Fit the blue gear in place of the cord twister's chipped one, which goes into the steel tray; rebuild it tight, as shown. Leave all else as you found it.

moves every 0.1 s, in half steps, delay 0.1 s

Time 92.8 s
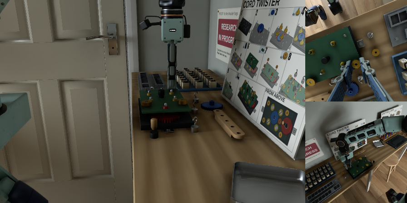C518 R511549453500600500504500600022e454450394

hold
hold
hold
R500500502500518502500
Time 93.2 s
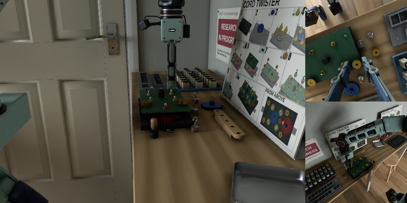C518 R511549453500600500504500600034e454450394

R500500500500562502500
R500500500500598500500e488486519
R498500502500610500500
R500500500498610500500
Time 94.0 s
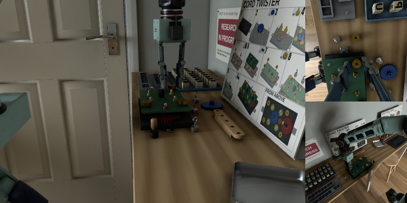C518 R511550453500600500599500515034e448445402

R500500500498612502500
R500500500500614500500
R502498500500614500500
R500498500500612500500
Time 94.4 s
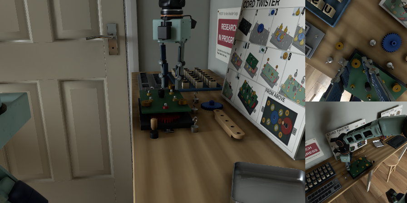C518 R511550453500600500575500434034e445443408

R500500500498610502500
R500500500498612502500
R500500500500610500500
R500500500500614500500
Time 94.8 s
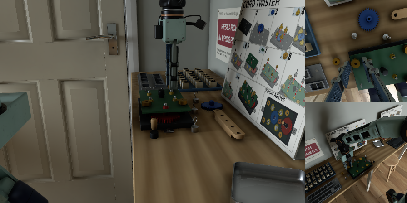C518 R511550453500600500501500400034e443442413

R500500500500614500500e492498517
R502502500498614500500
R500500500498614500500
R500500502500612500500
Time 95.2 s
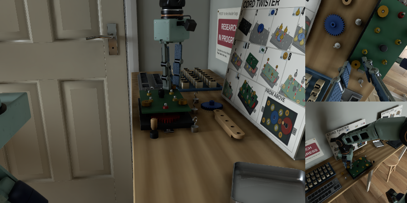C518 R511550453500600500425500434034e440442417

R500500500500612500500
R500500498500596500479
R500500500500550500500
hold
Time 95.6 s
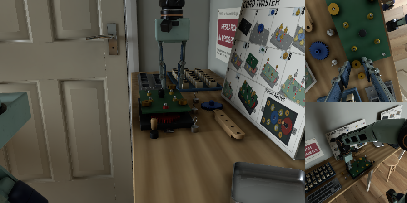C518 R511550453500600500400500502031e438441422

hold
hold
R500500500500500500500
R500500500500482500500
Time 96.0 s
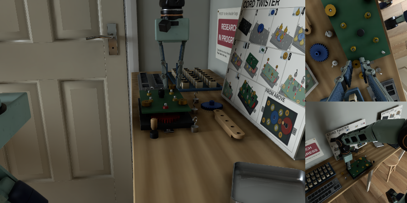C518 R511549453500600500400500504022e438441422

R500500500500438500500
R500500500500400500500
R500500500500388500500
R498500500500386500500
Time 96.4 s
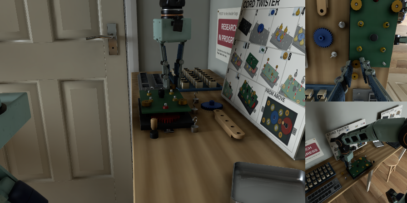C518 R511549453500600500412500453022e439441420

R498500500500384500500
R498502498502386500500
R498502498502388500500
R498502498500388500500
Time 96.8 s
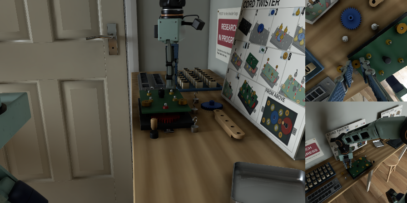C518 R511549453500600500479500402022e441442416

R498502498500384500500
R498502498502386500500e515506468
R498502498500386500500
R498502498500384500500
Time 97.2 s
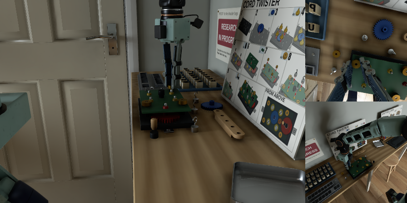C518 R511549453500600500561500421022e444443410

R498502498500386500500
R498502498500384500500
R498502498500388500500
R498502498500386500500
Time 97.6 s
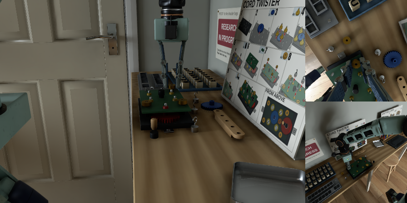C518 R511549454500600500600500506022e448445404

R498502498502384500500
R498502498502384500500
R498502498500386500500
R498502498500384500500
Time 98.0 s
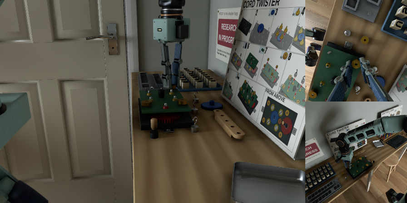C518 R511549453500600500568500573022e450446399

R498502498500384500500e523520466
R498498498500404500500
R498494498500450502500
R498490500500484502500
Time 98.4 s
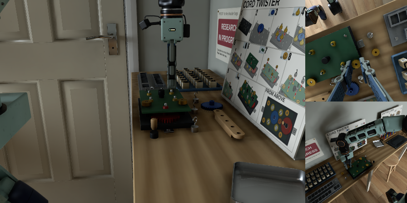C518 R511549453501600500499500600022e454450393

hold
hold
hold
R500486500500528500500
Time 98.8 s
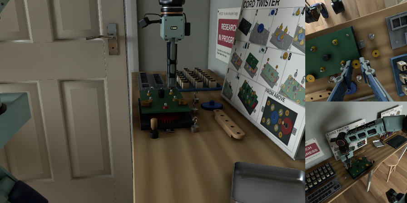C518 R511548453500600500497500600022e454450392

R502472502500558500500
R507472507500582500500
R511484513498596500500
R518494518498600500500
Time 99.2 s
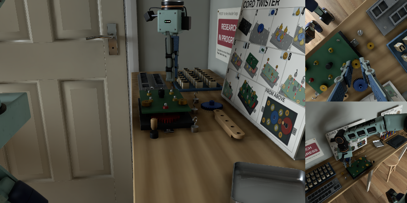C518 R512543454500600500543500590022e452447395

R520498522498604500500
R520500522500606500500
R520500522500606500500
R520500520500604500500
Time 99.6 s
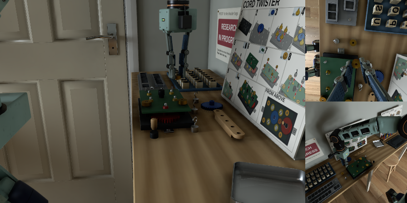C518 R516543459500600500594500533022e452448404

R520504520500604500500
R518506518500604498500
R516510517498606498500
R511514511500604500500
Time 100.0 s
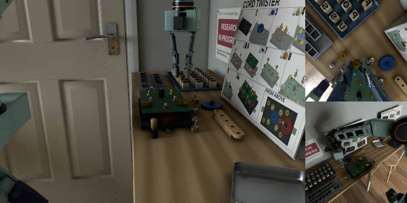C518 R520544463500600500589500455022e452449412

R509518509500604500500
R507520505500606500500
R505526506500596500500e502508518
R502542502500568500500
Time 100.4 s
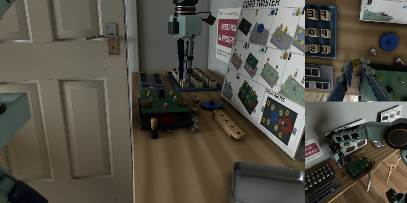C518 R522548465500600500532500405022e452451418

R500556500500536500500
R500552500
R500538500
R500520500
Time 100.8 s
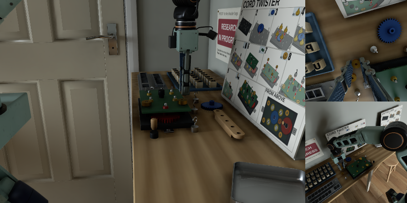C518 R522559465500600500508500400022e454454421

R500508500500500500500
hold
hold
R500502500500502500512
hold
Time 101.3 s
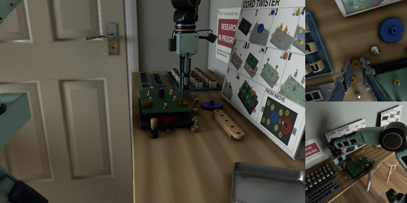C518 R522560465500600500508500400022e455455421

hold
hold
R500486500
R500464500
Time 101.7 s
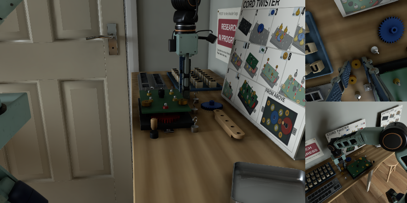C518 R522561465500600500507500400034e455455421

R500446498500514500500
R499438494500540500500
R498444484500568502500
R497458470500586502500
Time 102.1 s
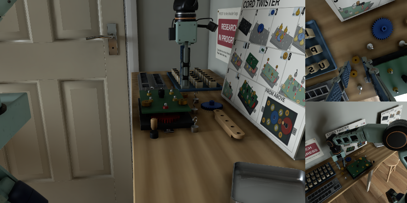C518 R522550465501600500492500400034e451451421

R494476456500594502500
R490490443498598500500
R489498433498600500500
R491500433500598502500
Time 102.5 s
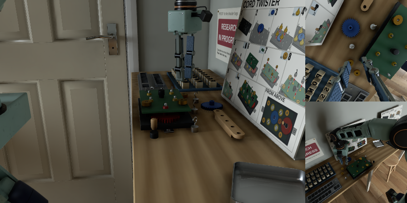C518 R521544455500600500430500429034e445446420

R491500431500598502500
R491500429498600500500
R489498431498598500500
R489500431500600502500
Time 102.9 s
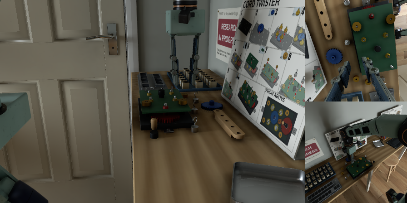C518 R519544440500600500400500496034e440441417

R491500431500600502500
R491500431498598502500
R492500439498590500500
R491504453498574500500
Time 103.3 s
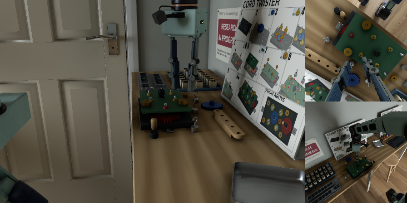C518 R516544423500600500431500572034e435438415

R495504470498548500500
R499502488500520500500
hold
R500500500498500500500
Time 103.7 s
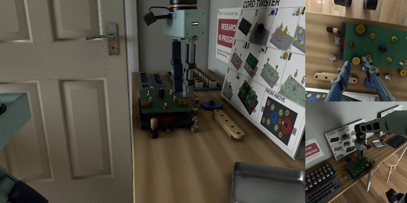C518 R515544417500600500455500589034e435438415

hold
hold
R500514498
R500526498
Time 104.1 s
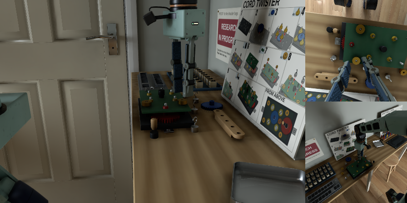C518 R515544417500600500455500590034e435438415

R498528500
R498522500
R500512500
R500504500500500500479
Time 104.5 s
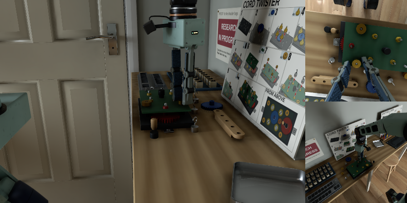C518 R515550417500600500455500589034e437439416

hold
R500500500
hold
hold
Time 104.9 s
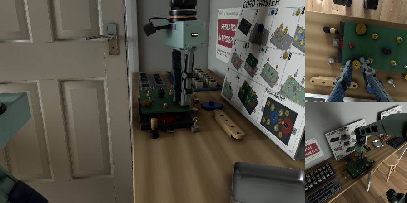C518 R515550417500600500455500589022e437439416

hold
R502500498500492500500
R502500498500454500500
R502500498500412500500
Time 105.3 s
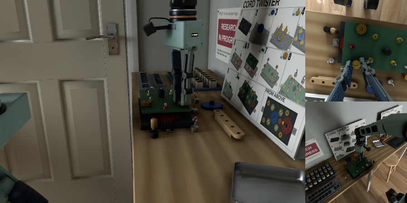C518 R515550417500600500453500588022e437439416

R502500500500390500500e505496467
R500500500502386500500
R500500500502388500500
R500500500502390500500
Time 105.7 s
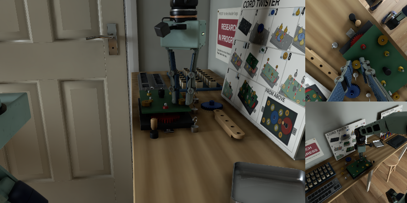C518 R515550417500600500405500533022e438439410

R498500500502390500500
R498500500502388498500
R498500500500388498500
R496500500500388500500
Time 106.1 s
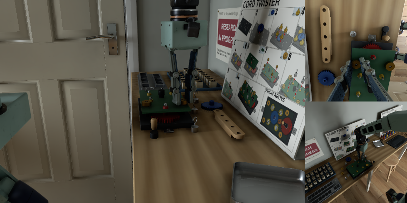C518 R515550417500600500418500443022e439438404

R496500500500386500500
R496500500500386500500
R496500498500388500500
R496500498500388502500
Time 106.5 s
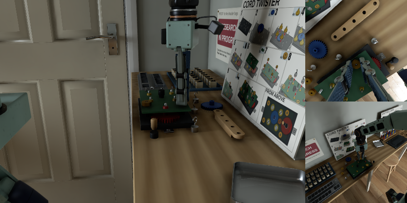C518 R515550417501600500479500402022e439438401

R496500498500386502500
R496500498500388500500
R496500496500390500500
R496500496500388500500
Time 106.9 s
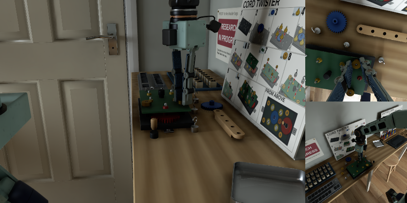C518 R515550418501600500559500420022e440439396

R496500496500386500500
R496500496500390500500
R496500496500390500500
R496500496500386500500
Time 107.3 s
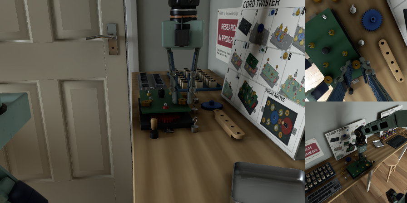C518 R515550418500600501600500491022e441440391

R498500496500390500500
R498500496500388498500e509510465
R498500496500390498500
R498500496500396500500
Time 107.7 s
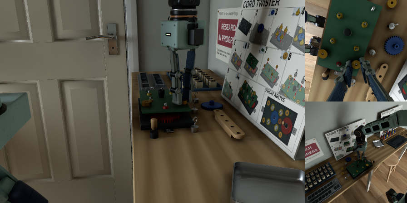C518 R515550418500600500572500569022e443442385

R498500496500436500500
hold
R498500498500498500500
hold
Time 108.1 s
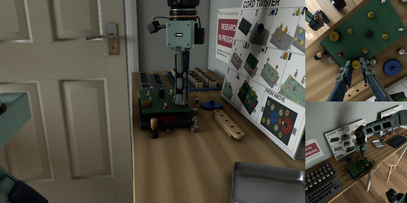C518 R515550418500600500530500595022e444443381

R498500498500500500512
hold
hold
hold
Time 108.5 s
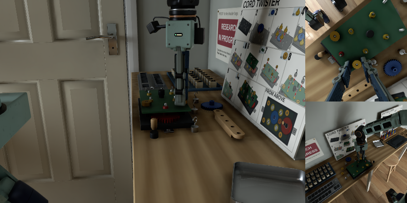C518 R515550417500600500529500596034e444443380

R500502500500510500500
R500500500500548502500
R500500500500588502500
R502500500500608500500
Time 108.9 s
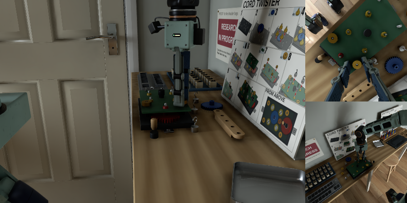C518 R515550417500600500544500590034e444443382

R500500500500610500500
R500500500498610500500
R500498500498610500500
R500500500500612500500
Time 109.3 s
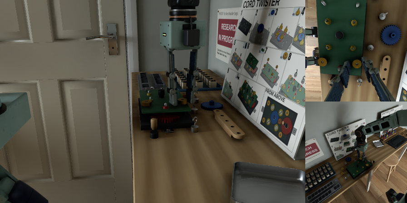C518 R515550417500600500596500528034e442441388

R500500500500610500500
R500500500500612502500
R502500500500612502500
R502500500498610500500
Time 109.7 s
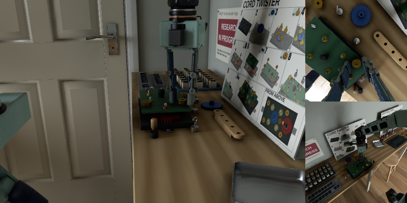C518 R515550417500600500584500446034e441439394

R500498500498612500500
R500498500500610500500
R500500500500610500500
R500502500500610502500
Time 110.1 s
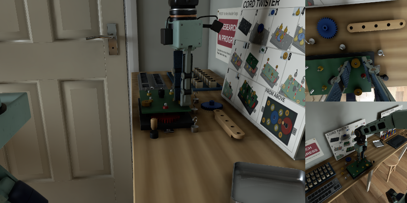C518 R515550417500600500516500401034e439438399

R500502500500612502500
R500500500500610500500
R500500500500610500500
R500500500500610500500
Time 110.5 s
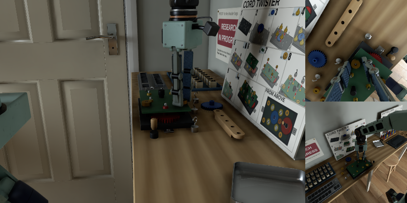C518 R515550417500600500437500423034e439438404

R500500500500612502500e498502516
R500500500500612502500
R500500500498612500500
R500500500498610500500
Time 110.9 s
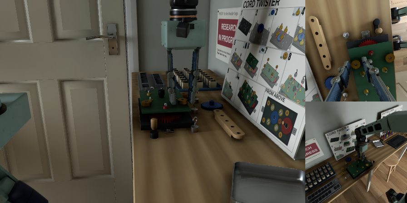C518 R515550417500600501400500496034e438439408

R500500500500612500500
R500500500500612500500
R500500500500604502479
R500500500500564500500
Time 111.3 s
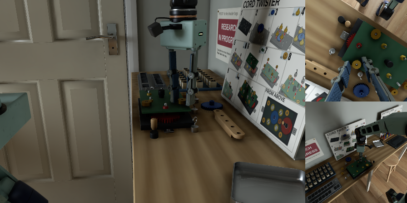C518 R515550417500600500438500579034e437439415

R502500500500522500500
hold
hold
hold
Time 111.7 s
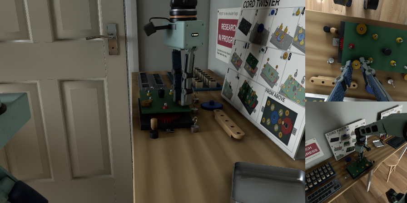C518 R515550417500600500454500589022e437439416

R502498498500492500500
R502498498500452498500
R502498498500410498500
R500498500500390498500
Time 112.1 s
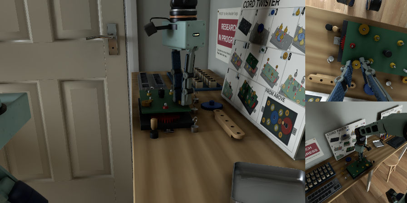C518 R515550417500600500442500581022e437439415

R500498500500388498500
R500498500500390500500
R500498500500388500500
R498498500500390500500
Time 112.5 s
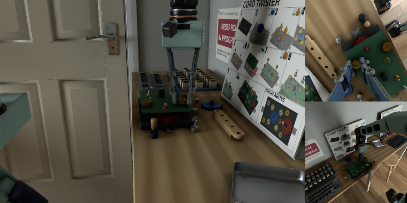C518 R515550417500600500401500511022e438439410

R498498500502388500500
R498498500502388500500
R496498500502388500500
R496498500502390498500e503498470
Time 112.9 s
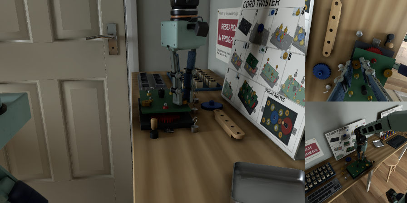C518 R515550417500600500426500433022e439439405

R496498498502390500500
R496498498500390500500
R496498498500388500500
R496498498500390500500
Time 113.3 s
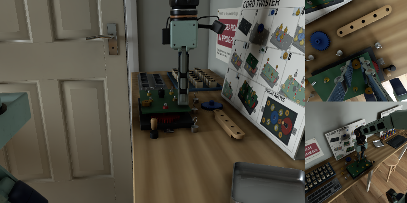C518 R515550418501600500502500400022e439438400

R496498498500390502500
R496498496500390500500
R496498496500388500500
R496498496500390500500
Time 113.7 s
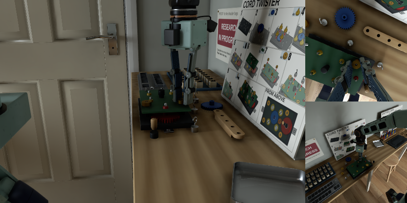C518 R515550418501600500576500435022e440439395

R496498496500390500500
R496498496500390500500
R496498496500390500500
R498498496500388500500
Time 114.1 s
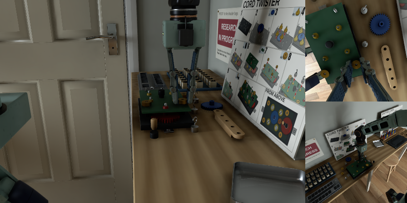C518 R515550418500600500599500513022e442440390

R498498496500388500500
R498498496500388498500
R498498496500396498500
R498498498500438500500
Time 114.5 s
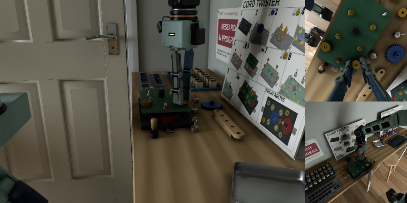C518 R515550418500600500555500583022e443442384

R498498498500480500500
hold
hold
R498498498500500502512
